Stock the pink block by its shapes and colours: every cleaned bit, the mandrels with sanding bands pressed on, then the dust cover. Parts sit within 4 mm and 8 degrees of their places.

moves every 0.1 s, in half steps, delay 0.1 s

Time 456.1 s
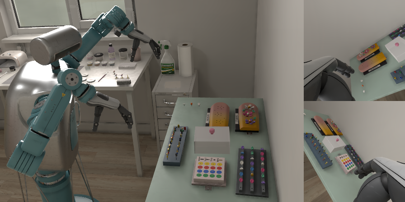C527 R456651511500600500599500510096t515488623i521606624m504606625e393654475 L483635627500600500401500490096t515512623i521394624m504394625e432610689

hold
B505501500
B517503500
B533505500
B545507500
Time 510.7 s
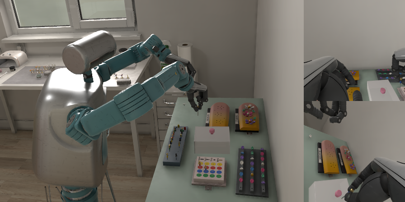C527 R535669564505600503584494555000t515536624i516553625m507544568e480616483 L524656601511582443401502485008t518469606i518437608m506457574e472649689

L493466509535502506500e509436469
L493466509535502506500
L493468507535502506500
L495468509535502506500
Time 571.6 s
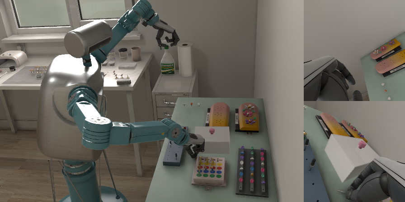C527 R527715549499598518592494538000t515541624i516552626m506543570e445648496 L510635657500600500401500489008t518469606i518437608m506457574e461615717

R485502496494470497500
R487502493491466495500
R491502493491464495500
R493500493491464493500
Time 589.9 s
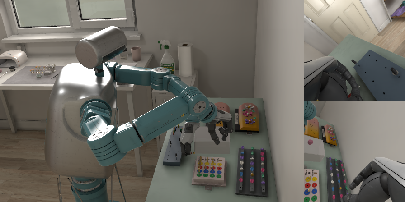C527 R546665499505600503583494555005t515533624i516561626m506544574e460639463 L520714549500600500529500596000t518461606i520449607m507457565e498665634

L500478500
L500476500
L500476500
L500478500
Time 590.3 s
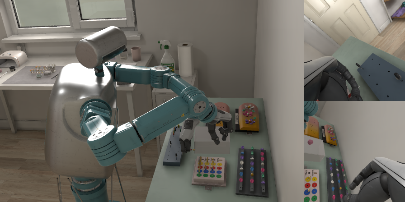C527 R546665499505600503583494555005t515533624i516561626m506544574e460639463 L520709549500600500529500596000t518461606i520449607m507457565e498662635

L500478500498502498500
L500476500495506488500
L498476500494510479500
L498476500491514475500e505478528
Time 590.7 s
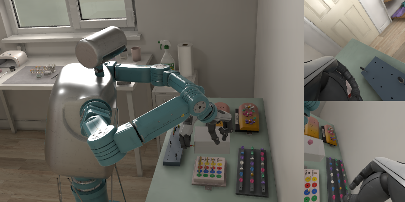C527 R546665499505600503583494555005t515533624i516561626m506544574e460639463 L520705549503600499531500595000t518461606i520449607m507457565e499660636

L498476500489516473500
L498476502487514471500
L498476500487514471500
L500476500487514473500
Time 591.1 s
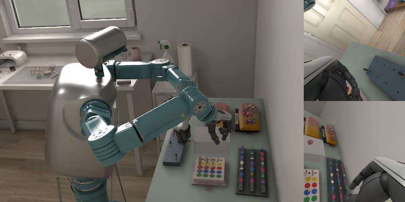C527 R546665499505600503583494555005t515533624i516561626m506544574e460639463 L520699549523597490541500591000t518461606i520449607m507457565e500656642

L500476500485514473500
L500478500483516474500
L500478502483516474500
L502478502483514474500
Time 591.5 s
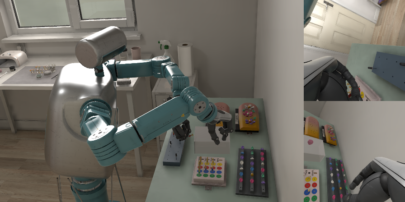C527 R546665499505600503583494555005t515533624i516561626m506544574e459639463 L521694548540588476551500586000t518461606i520449607m507457565e501656649

L502478500483514474500
L504478500483514476500e501504526
L506478499481514476500e499506526
L506480499481514476500
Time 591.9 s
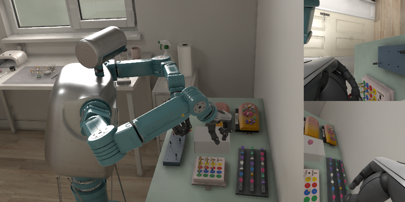C527 R546665499505600503583494555005t515533624i516561626m506544574e460640463 L522689548553575461560500580000t518461606i520449607m507457565e501657655

L504480500479514476500
L506480499480514478500
L508480499480516478500
L510480499478516478500
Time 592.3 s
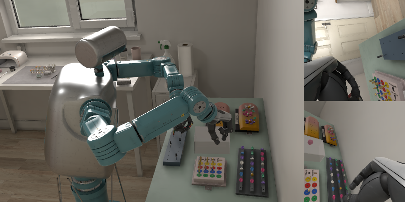C527 R546665499505600503583494555005t515533624i516561626m506544574e459639463 L524683547560556443569500572000t518461606i520449607m507457565e500663661

L510480499478514478500
L510482497478514478500
L510482497476516480500
L510482499476514480500
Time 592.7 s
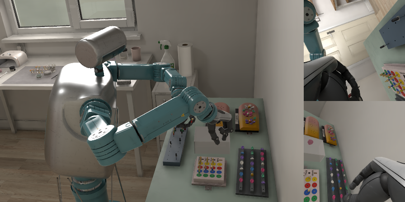C527 R546665499505600503583494555005t515533624i516561626m506544574e459639463 L526678546560538430576500565000t518461606i520449607m507457565e499670663

L512482499476514480500
L512482497478512482500
L512482497480510486500
L506486497489506491500
